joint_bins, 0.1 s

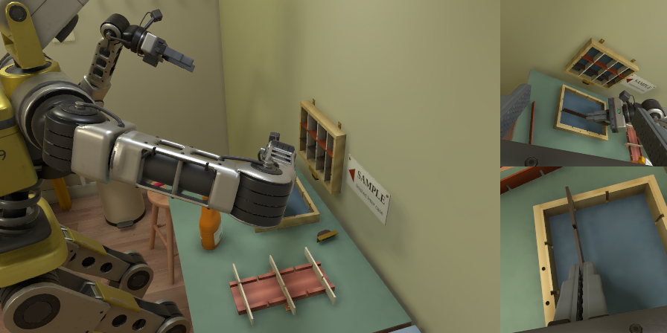R joints 71 51 -95 97 -87 39 -28, 482 -136 51, 23 55 -81, 92 -40 -1, 2. L joints 36 38 -10 137 -118 83 42, 432 128 333, 66 -59 -46, -43 -80 41, 110. Torso joints 312. Base. Camera -51 -844 666, 48 70 -52, 81 -58 -3

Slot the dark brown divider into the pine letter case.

128 128 128 127 128 128 128 0 128 128 128 128 128 128 128 255 128 128 128 128
